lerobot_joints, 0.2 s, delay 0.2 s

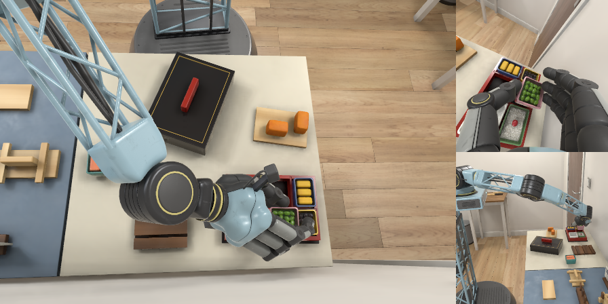R joints 38 91 56 68 -11 42 -32, 888 83 109, 15 77 -62, 94 8 33, 39, tips 0 -32 176, 30 30 178, 0 29 178, -30 32 178. Torso joints 711. Camera 939 -83 703, -31 12 -94, 16 98 7
{"j1.pos": 37.8, "j2.pos": 91.5, "j3.pos": 56.3, "j4.pos": 68.4, "j5.pos": -11.4, "j6.pos": 42.2, "j7.pos": -32.1, "grip.pos": 25, "thumb_x.pos": 0.0, "thumb_y.pos": -32.5, "thumb_z.pos": 175.6, "index_x.pos": 30.3, "index_y.pos": 29.5, "index_z.pos": 178.1, "middle_x.pos": 0.0, "middle_y.pos": 29.5, "middle_z.pos": 178.0, "ring_x.pos": -30.3, "ring_y.pos": 32.3, "ring_z.pos": 178.5, "t1.pos": 711.4}

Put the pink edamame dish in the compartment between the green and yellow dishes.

{"j1.pos": 37.5, "j2.pos": 91.7, "j3.pos": 56.3, "j4.pos": 68.5, "j5.pos": -11.4, "j6.pos": 41.6, "j7.pos": -32.0, "grip.pos": 24, "thumb_x.pos": 0.0, "thumb_y.pos": -30.0, "thumb_z.pos": 175.2, "index_x.pos": 30.3, "index_y.pos": 29.5, "index_z.pos": 178.1, "middle_x.pos": 0.0, "middle_y.pos": 30.1, "middle_z.pos": 178.1, "ring_x.pos": -30.3, "ring_y.pos": 28.6, "ring_z.pos": 177.8, "t1.pos": 711.4}
